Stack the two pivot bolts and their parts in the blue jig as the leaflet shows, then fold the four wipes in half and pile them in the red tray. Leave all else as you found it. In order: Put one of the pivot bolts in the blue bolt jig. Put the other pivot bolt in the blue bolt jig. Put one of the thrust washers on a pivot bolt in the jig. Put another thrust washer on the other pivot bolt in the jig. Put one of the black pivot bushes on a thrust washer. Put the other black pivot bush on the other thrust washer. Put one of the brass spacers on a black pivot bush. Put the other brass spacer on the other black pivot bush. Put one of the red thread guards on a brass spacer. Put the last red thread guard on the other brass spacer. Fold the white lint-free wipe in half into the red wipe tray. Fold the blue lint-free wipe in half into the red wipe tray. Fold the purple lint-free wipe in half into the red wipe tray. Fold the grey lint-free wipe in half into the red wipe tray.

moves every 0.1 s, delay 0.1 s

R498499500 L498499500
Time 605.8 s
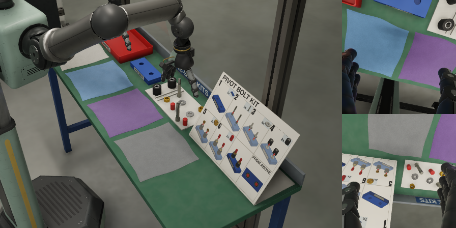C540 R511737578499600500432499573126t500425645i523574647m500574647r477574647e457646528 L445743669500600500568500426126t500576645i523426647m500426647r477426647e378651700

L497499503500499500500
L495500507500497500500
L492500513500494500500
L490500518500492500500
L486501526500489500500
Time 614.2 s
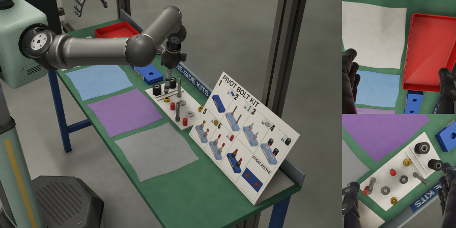C540 R498757620486597519503481598126t500425645i523574647m500574647r477574647e477677539 L403749757500600500586500551126t500576645i523426647m500426647r477426647e334661733

R507493482493500495500e497483505
R507493483493500495500e497485505
R506493483494501496500e497486505
R505492485494501496500e497487504
R505493486495501497500e497488504
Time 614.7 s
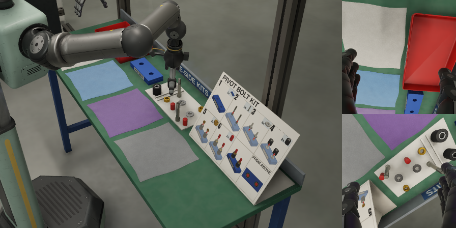C540 R503754611495600508502492600126t500425645i523574647m500574647r477574647e475668539 L403749757500600500586500551126t500576645i523426647m500426647r477426647e334661733

R504494487496501497500e497490503
R503494489497500498500e498492503
R502495490497500498500e499493503
R502496493497501498500e499494504
R501497495e500496504
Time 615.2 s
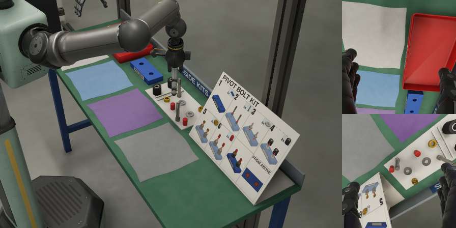C540 R506751604499600501503499600126t500425645i523574647m500574647r477574647e473664539 L403749757500600500586500551126t500576645i523426647m500426647r477426647e334661733

Re500498503
hold
hold
hold
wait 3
R497499499
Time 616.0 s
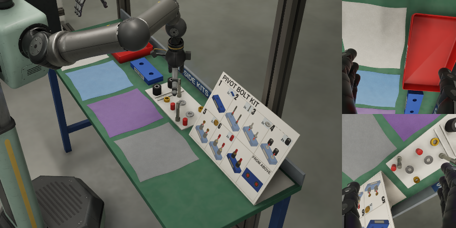C540 R506750604500600500504500600126t500425645i523574647m500574647r477574647e473663539 L403749757500600500586500551126t500576645i523426647m500426647r477426647e334661733

R497498499
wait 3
Ri500501500r500501500
Ri500508497r500508497
Ri500514493r500514493
Ri500519489r500519489
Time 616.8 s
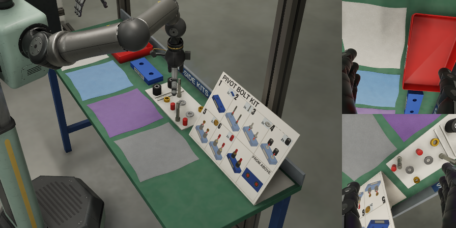C540 R506750603500600500504500600126t500425645i523575646m500574647r477575646e473663539 L403749757500600500586500551126t500576645i523426647m500426647r477426647e334661733

hold
Ri500513491r500513491
Ri500510492r500510492
Ri500507494r500507494
hold
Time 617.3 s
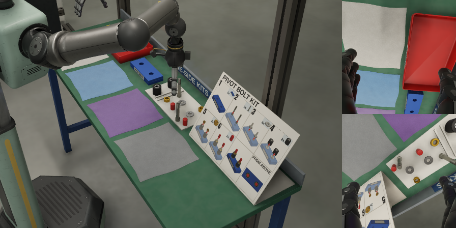C540 R506750603500600500504500600126t500424645i523599633m500574647r477599633e473663539 L403749757500600500586500551126t500576645i523426647m500426647r477426647e334661733

Rt500503500m500497500
R499501500t500506500m500494500
R499502500t500509500m500491500
R500503499500501500500t500510500m500491500
R500504499t500510500m500490500
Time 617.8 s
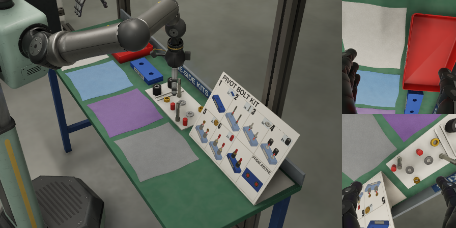C540 R506751604500600500504500600119t500430645i523602629m500567647r477602629e473663539 L403749757500600500586500551126t500576645i523426647m500426647r477426647e334661733

R501506500500502500500t500508500m500490500
R501508500500502500500t500506499m500489499
R501508500500502499500t500506499m500489499
R501508499500502499500t500506500m500489500
R501508499500502500500t500508500m500489500
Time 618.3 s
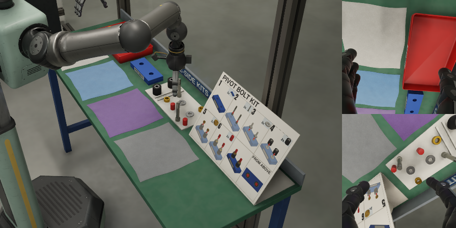C540 R507755604500600500507500600091t500442645i523602629m500551646r477602629e474665540 L403749757500600500586500551126t500576645i523426647m500426647r477426647e334661733

R501508500500503500500t500508500m500489500
R500508500t500509500m500489500
R500508500500502500500t500509499m500489500
R500508500500502500500t500509499m500489500e504509502
R500508499500502500500t500509500m500495500
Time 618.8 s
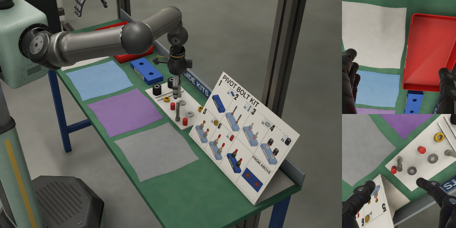C540 R508760604500600500511500599064t500453645i523602629m500534646r477602629e475667540 L403749757500600500586500551126t500576645i523426647m500426647r477426647e334661733

R500508499500502500500t500509500m500496500
R500508500501502499500t500510500
R500507500500502499500t500511500
R499508499500502500500t500505499i500499501m500491498r500499501e504508503
R499508500500502500500t500501500i500501500m500499500r500501500e504510502
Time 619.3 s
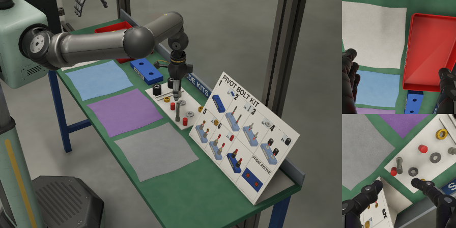C540 R508765603500600500515500599044t500466645i523602629m500527646r477602629e476670540 L403749757500600500586500551126t500576645i523426647m500426647r477426647e334661733

R499509499500503500500t500502500e503509501
R499508499t500504500i500499500m500497500r500499500
R499507500500502500500t500513497i500497503m500482494r500497503
R499506500500502500500t500501500i500501499m500502500r500501499
R499504500t500500501i500504496r500504496
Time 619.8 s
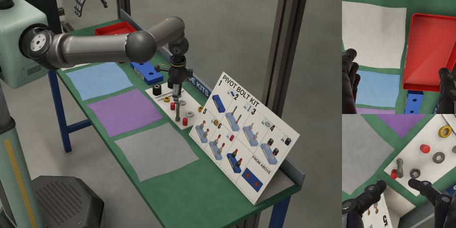C540 R508770603500600500519500598029t500472644i523600632m500519645r477600632e478674541 L403749757500600500586500551126t500576645i523426647m500426647r477426647e334661733

R499502500t500496501i500503497r500503497
R499501499t500498501i500503497r500503497
R499500499500501500500
Ri500503498r500503498
R498499500
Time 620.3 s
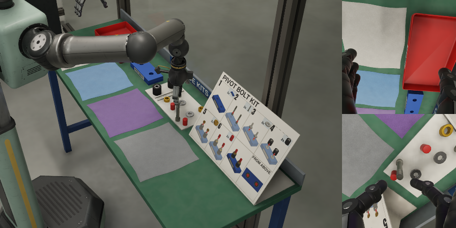C540 R509772603500600500521500598037t500471645i523600632m500526646r477600632e478675541 L403749757500600500586500551126t500576645i523426647m500426647r477426647e334661733

hold
Rt500503500m500498501
R499501500t500505500i500501499m500496501r500501499
R499503500t500505500m500495500
R499505500m500496499
